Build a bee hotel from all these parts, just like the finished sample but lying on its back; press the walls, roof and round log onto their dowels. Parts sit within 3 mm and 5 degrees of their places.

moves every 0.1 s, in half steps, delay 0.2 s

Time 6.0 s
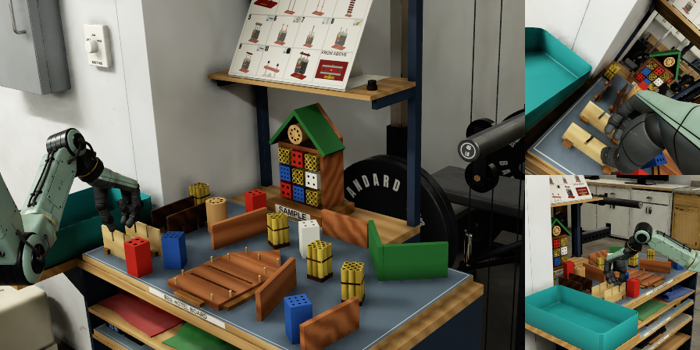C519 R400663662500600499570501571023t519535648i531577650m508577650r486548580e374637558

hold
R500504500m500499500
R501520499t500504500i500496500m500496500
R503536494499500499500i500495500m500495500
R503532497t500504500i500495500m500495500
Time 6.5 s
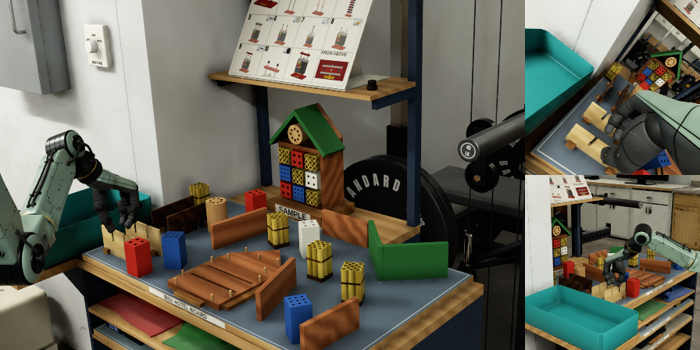C519 R400664662500600500570500571023t519535648i531577650m508577650r486548580e374637557

R501520499t500504500i500495500m500495500
Ri500495500m500495500
R500502500t500504500i500495500m500495500
R500500500t500504500i500494500m500494500
Rt500504500i500494500m500494500
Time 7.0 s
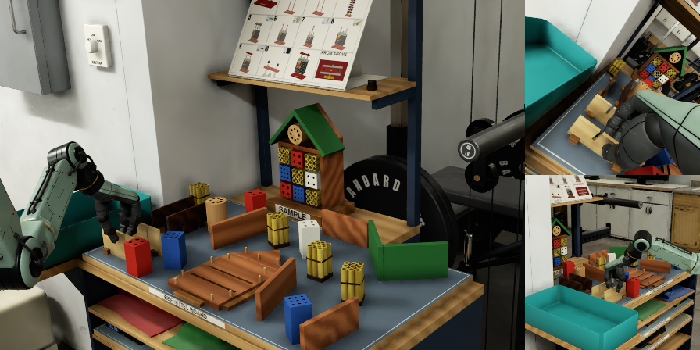C519 R400671661500600499570500572010t519541648i531570650m508569650r486548580e373638555

Rt500500499i500498500m500499499
Rt501505498i499499499m500498498r500500499
Rt501511496i499497498m500497497r500500496
Rt501514496i499495497m500495497
Rt501512497i499495498r500500496
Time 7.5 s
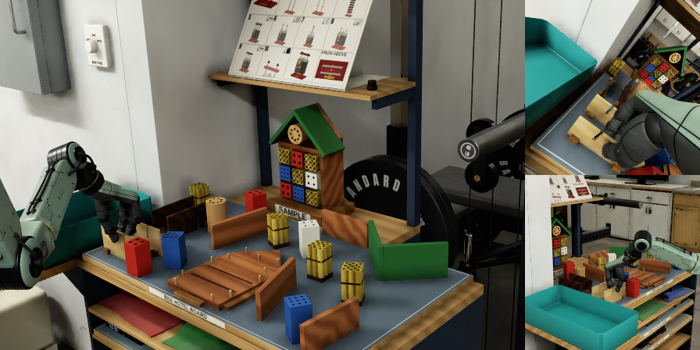C519 R400671661500600499570500572004t520543648i531565650m508565650r486548580e373638555

Rm499494498r500500497
R500496500r500500497
R500484500r500501497
R500466500m500494497r500501497
R500438500
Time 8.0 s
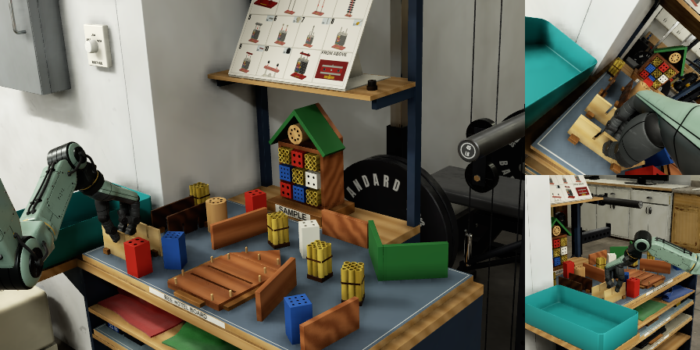C519 R400671661500600499570500571002t520545648i531566650m508566650r486549574e373638555

R504414501r500501497
R524410506
R550420511500500497500
R578452515r500501498
R600482513501500496500
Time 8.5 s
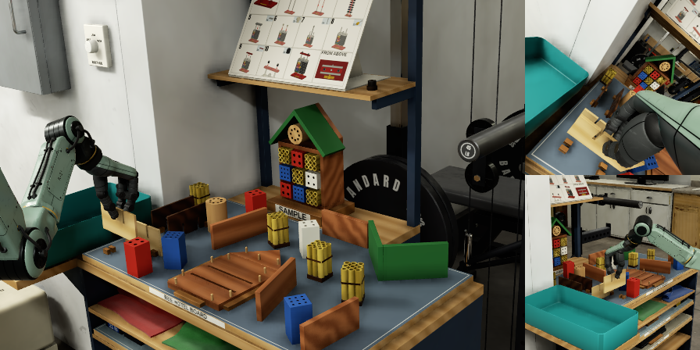C519 R402653662501600500570500571002t520545648i531566650m509565650r486550569e375635562

R611498504503500494500
R609504494503500494500
R605510483503500494500
R602516469502500491500
R597522453502500491500
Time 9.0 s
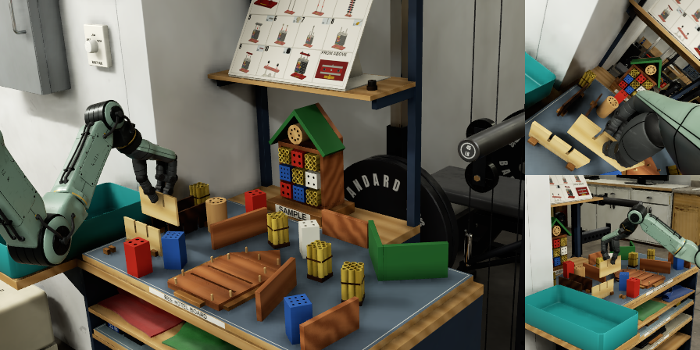C519 R429647664504600501570497572002t520545648i531566650m509565650r486551567e386631567

R590522441504500493500
R578520427503500494500
R569520416501500493500
R558520410501502493500
R548520406503502494500
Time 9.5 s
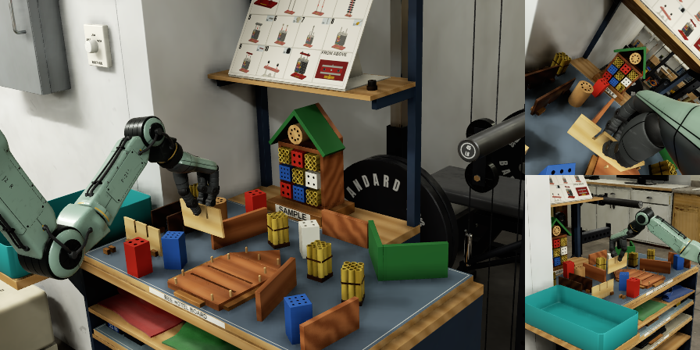C519 R455652650510599502569491572002t520545648i531566650m509565650r486551567e393635557

R536524411501500496500
R526530421498500496500
R518530448498500496500
R507526474
hold
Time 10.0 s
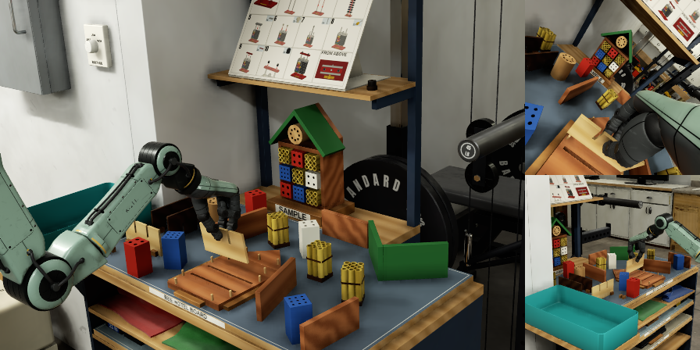C519 R468659626515599504569487571002t520545648i531566650m509565650r486551567e390641540

R501504499
hold
R500500500
R499502501
R497514500500498497500
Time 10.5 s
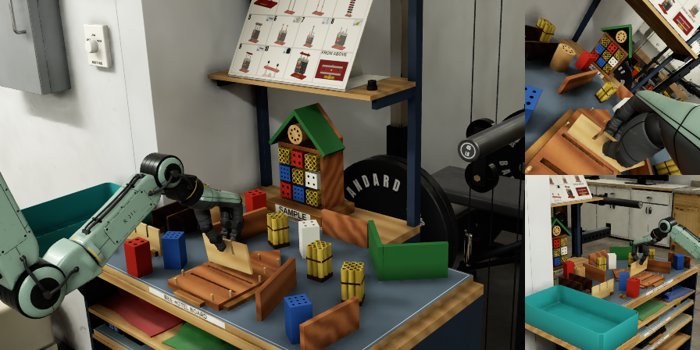C519 R469662622516599504569486572002t520545648i531566650m509565650r486551567e388642537

R497524497501498493500
R495520493501498496500
R491508492
R493502493499500501500
R494502497497500503500
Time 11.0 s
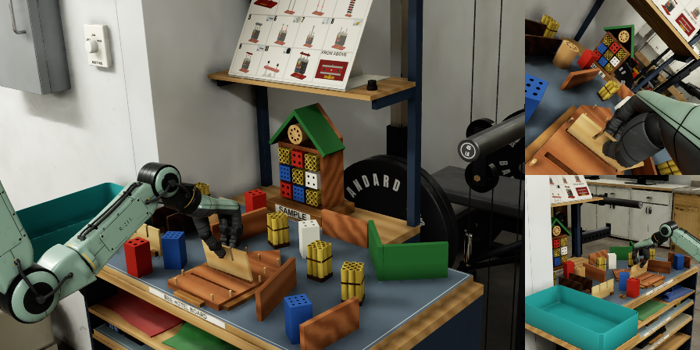C519 R468666621519598504567484572002t520545648i531566650m509565650r486551567e386643535

R503502506495500509500
R509504511494500516500
R513506512494500519500
R515506511496500516500
R512506505499500510500
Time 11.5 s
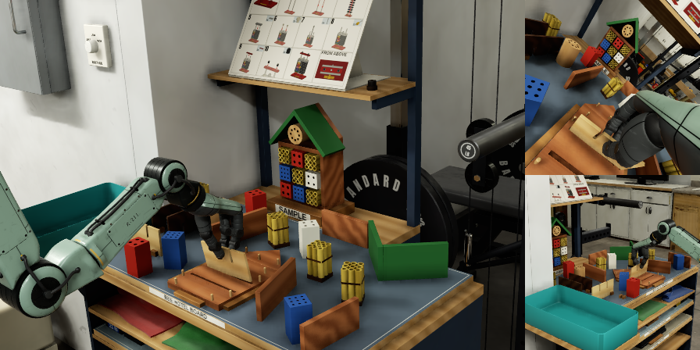C519 R468667622510599500568493573002t520545648i531566650m509565650r486551567e389642537

R507506498503500506500
hold
hold
hold
Rt501506498i499498499m499497499
